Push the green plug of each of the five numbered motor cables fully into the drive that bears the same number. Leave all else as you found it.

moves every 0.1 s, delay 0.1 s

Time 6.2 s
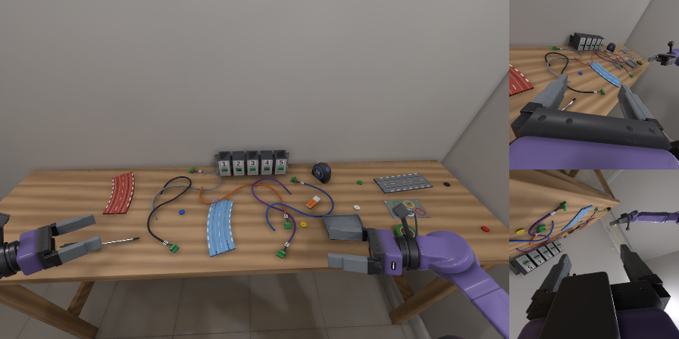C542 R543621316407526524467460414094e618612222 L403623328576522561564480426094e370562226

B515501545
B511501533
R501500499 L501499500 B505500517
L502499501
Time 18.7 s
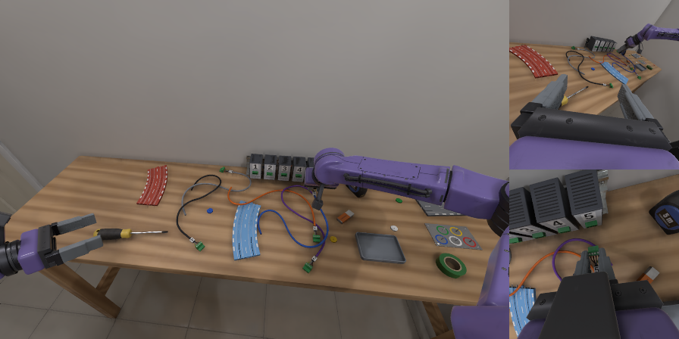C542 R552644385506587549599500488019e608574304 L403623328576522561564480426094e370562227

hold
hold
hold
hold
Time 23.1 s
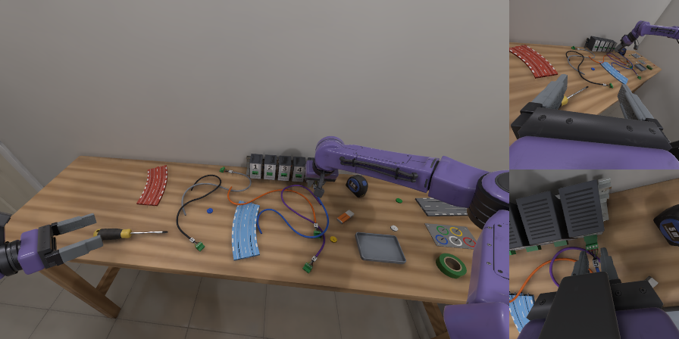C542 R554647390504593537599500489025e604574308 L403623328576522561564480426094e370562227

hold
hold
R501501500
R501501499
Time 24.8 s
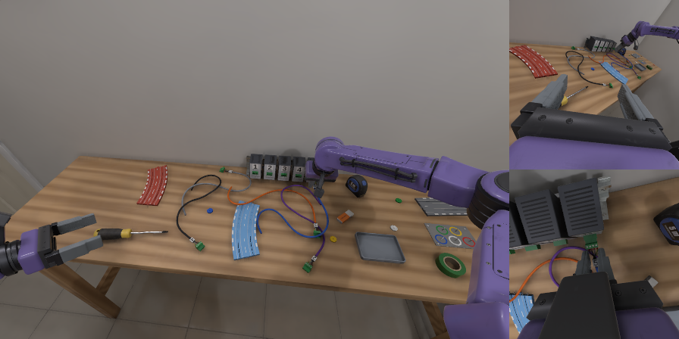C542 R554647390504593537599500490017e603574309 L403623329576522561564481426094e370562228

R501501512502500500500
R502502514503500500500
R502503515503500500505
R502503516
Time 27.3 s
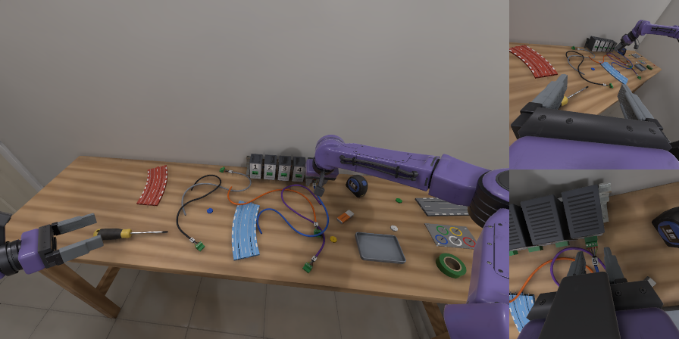C542 R554644390504592538599500490037e605572306 L403623328576522561564480426094e370562227

R499479487
R499484490
R499490494
hold
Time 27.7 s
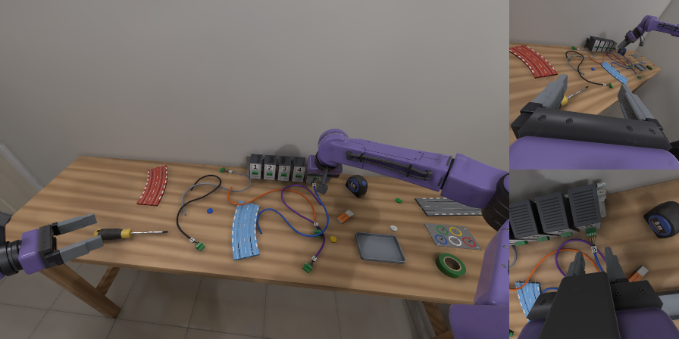C542 R553637385504592538599500490040e607571304 L403623329576522561564480426094e370562227

R500498499
hold
hold
R500499499500495500500
R499498497500489500500
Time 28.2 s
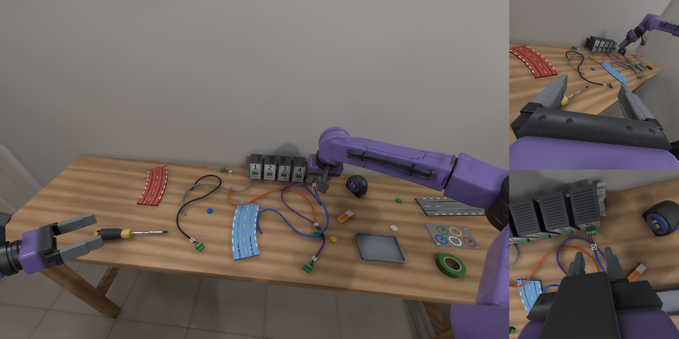C542 R553636385504593538600499490040e608571304 L403623329576522561564480426094e370562227

R498496495500483500500
R497496494501479500500
R497495493501477500500
R497496493501476500500
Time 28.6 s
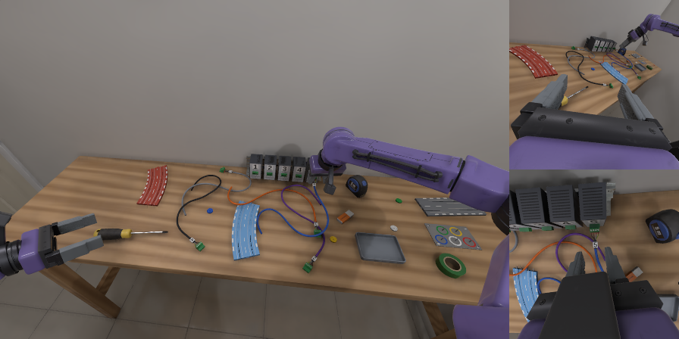C542 R552635383497592538600499510040e611572301 L403623329576522561564480426094e370562227

R496495493501476501500
R497496493501476501500
R497495493501476501500
R497496492501476500500
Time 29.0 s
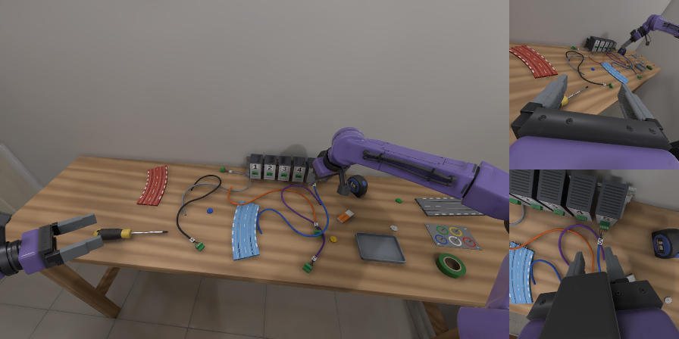C542 R551634381485592537593500538040e614574297 L403623329576522561564480426094e370562227

R497496492500476499500
R497497492499476498500
R498498493499476496500e502504498
R499499493499476495500
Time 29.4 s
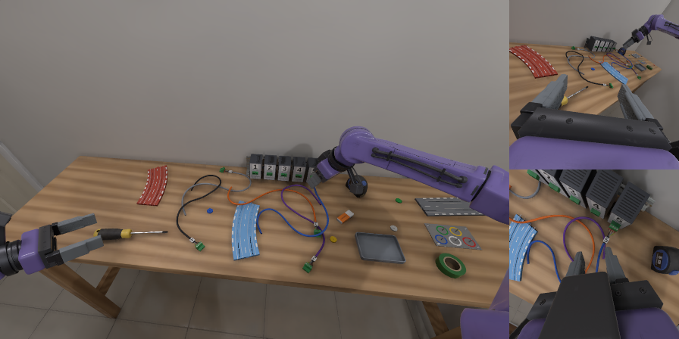C542 R550632378477592531578498562040e616574296 L403623329576522561564480426094e370562227

R501500493499477493500
R501499494499478491500
R500500494500478490500
R500500494501478489500
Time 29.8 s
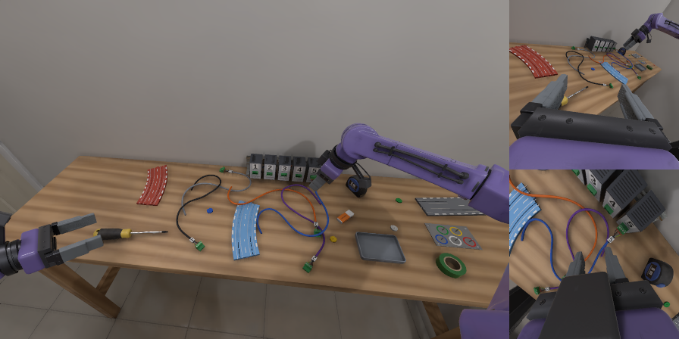C542 R550632376477594524558493581040e614574297 L403623329576522561564480426094e370562227

R501500494501478490500
R501500495502479490500
R501500495503479490500
R501500495504478490500
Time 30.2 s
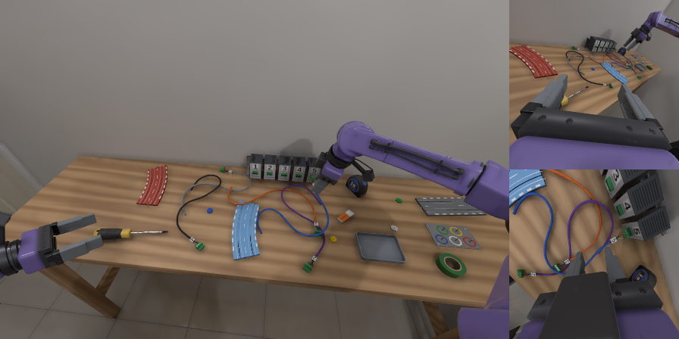C542 R551632374483596521534486593040e613573298 L403623329576522561564480426094e370562227

R500500495504478490500
R500500496504478491500
R500500496505478492500
R500500496505478494500
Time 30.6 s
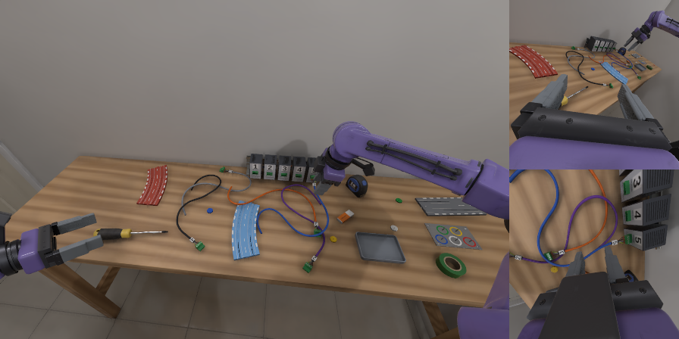C542 R551632373488597522507479597040e613573298 L403623329576522561564480426094e370562227

R500500495504477496500
R499500495502477498500
R498500494501476500500e504506496
R498500494499476502500e504507496
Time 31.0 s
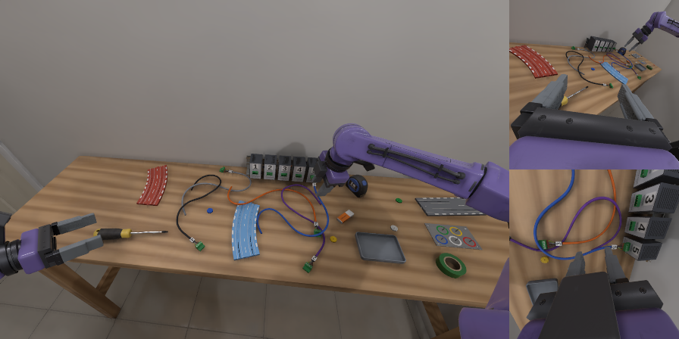C542 R550632371487596523479475595040e615574297 L403623329576522561564480426094e370562227

R498500493497476503500
R498500493495477504500
R498500493493478504500
R497500492492478504500
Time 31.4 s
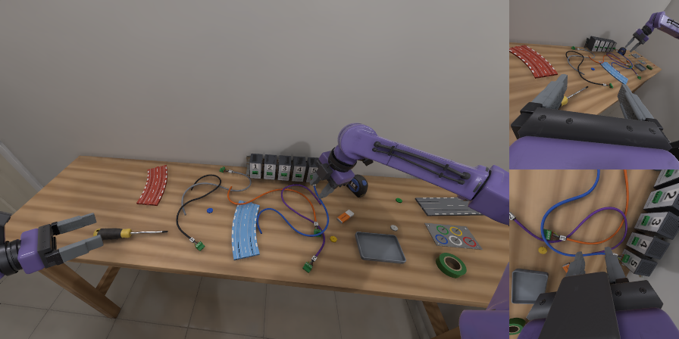C542 R550632369478597514455477586040e615575297 L403623329576522561564480426094e370562227

R498500492491478504500
R498500492490478504500
R499499492490478504500
R499499492490478503500
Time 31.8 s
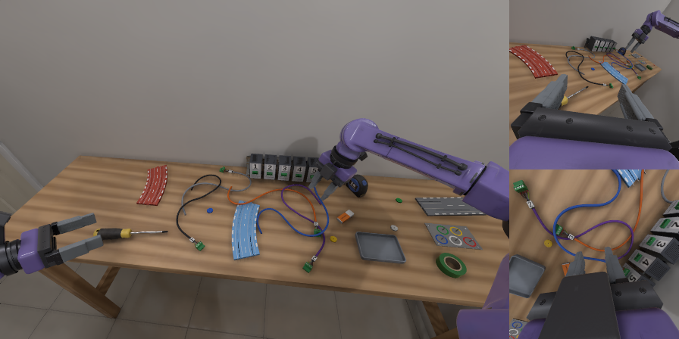C542 R549632366472596497434483574040e612575300 L403623329576522561564480426094e370562227

R500499492490479502500
R500499492489479501500
R500499492489479500500
R501499492489478500500e481501517
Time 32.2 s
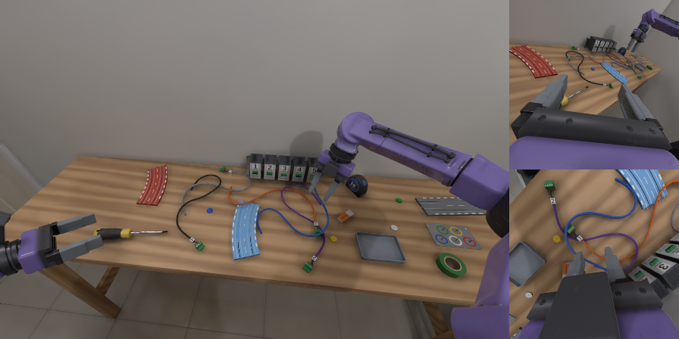C542 R549632363473594478418489556040e607574305 L403623329576522561564480426094e370562227

R502500492489478499500
R502500491489478499500
R502504490489479498500
R502509488490479498497
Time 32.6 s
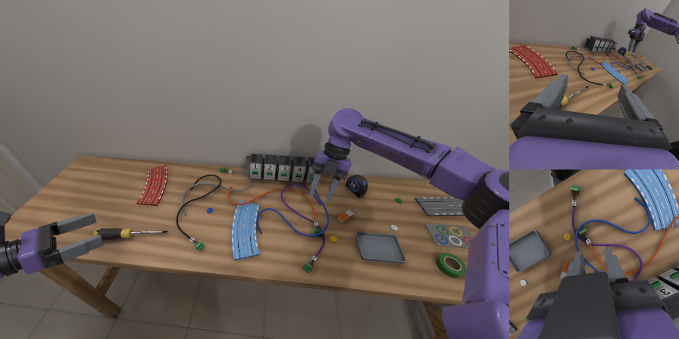C542 R549632360482590460406496534040e600574310 L403623329576522561565480426094e370562227

R501522485493480498500
R501532482496482498500
R501533483498486499500
R501527486499490500500
